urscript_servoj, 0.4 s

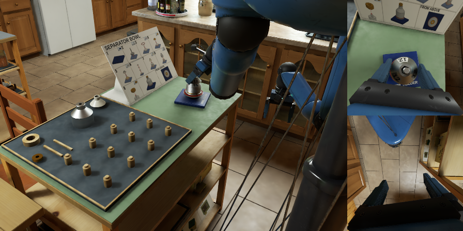R joints 17 -9 115 0 -107 31, 361 -302 879, -2 1 -100, 75 66 -1, 94. L joints -33 37 65 -30 -85 -121, 668 -31 997, 50 27 -83, 47 -88 0, 69. Torso joints 750. Base. Camera -429 647 1579, 75 -40 -53, -45 -89 2
servoj([0.3000, -0.1492, 2.0021, 0.0014, -1.8743, 0.5467]) # right
rq_move(0) # right
servoj([-0.5710, 0.6520, 1.1406, -0.5184, -1.4877, -2.1139]) # left
rq_move(67) # left
set_torso([0.750])
set_base([0.000, 0.000, 0.0000])

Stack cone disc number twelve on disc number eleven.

servoj([-0.5712, 0.6476, 1.1104, -0.5201, -1.4577, -2.0961]) # left
rq_move(32) # left
set_base([0.000, 0.000, 0.0002])
